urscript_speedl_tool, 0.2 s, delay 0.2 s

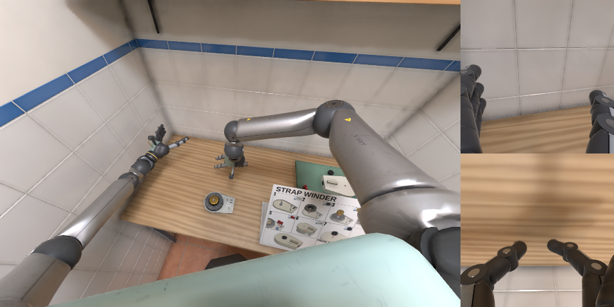R 29 658 459, 6 94 33, -99 2 13, 24, tips 0 -22 144, 23 100 132, 0 20 146, -23 101 131. L -296 562 588, 42 -3 91, 91 6 -42, 126, tips 0 76 145, 23 -74 147, 0 -74 147, -23 -74 147. Camera 766, 0 77 63, 100 0 0

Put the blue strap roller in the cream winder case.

speedl(in_tool([-0.059, -0.168, 0.021, 0.14, 0.05, 0.53]), a=5) # right
rq_move(200) # right
set_thumb([0.000, 0.000, 0.000]) # right
set_index([0.000, 0.005, -0.002]) # right
set_middle([0.000, 0.000, 0.000]) # right
set_ring([0.000, 0.000, 0.000]) # right
speedl(in_tool([0.000, 0.001, 0.002, 0.00, 0.00, 0.00]), a=5) # left
rq_move(0) # left
set_thumb([0.000, 0.000, 0.000]) # left
set_index([0.000, 0.000, 0.000]) # left
set_middle([0.000, 0.000, 0.000]) # left
set_ring([0.000, 0.000, 0.000]) # left
